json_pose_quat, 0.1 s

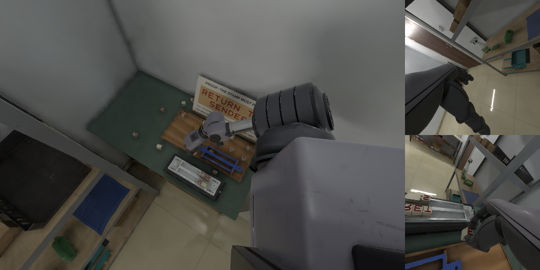R 245 -351 887, 3 3 -100, 87 50 4, 4, tips 15 34 124, 22 62 125, 5 44 67, -11 40 58, -27 38 54. L 276 281 932, -1 34 -94, -92 -37 -12, 96, tips 15 12 123, 26 -105 124, 5 -106 125, -16 -106 122, -40 -102 103. Base. Head -83 66. Camera 167 -59 1751, 5 -40 -91, -99 -12 0
{"right": {"position": [0.245, -0.351, 0.887], "rotation": [0.007, 0.501, 0.865, 0.020], "gripper": 0.004, "thumb": [0.015, 0.034, 0.124], "index": [0.022, 0.062, 0.125], "middle": [0.005, 0.044, 0.067], "ring": [-0.011, 0.040, 0.058], "little": [-0.027, 0.038, 0.054]}, "left": {"position": [0.276, 0.281, 0.932], "rotation": [0.141, -0.821, 0.544, 0.099], "gripper": 0.096, "thumb": [0.015, 0.012, 0.123], "index": [0.026, -0.105, 0.124], "middle": [0.005, -0.106, 0.125], "ring": [-0.016, -0.106, 0.122], "little": [-0.040, -0.102, 0.103]}, "base": [0.000, 0.000, 0.000], "head": [-1.452, 1.151]}

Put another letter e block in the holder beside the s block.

{"right": {"position": [0.235, -0.288, 0.895], "rotation": [0.003, 0.424, 0.905, 0.024], "gripper": 0.000, "thumb": [0.018, 0.046, 0.120], "index": [0.021, 0.049, 0.121], "middle": [0.005, 0.044, 0.064], "ring": [-0.011, 0.041, 0.057], "little": [-0.027, 0.038, 0.053]}}
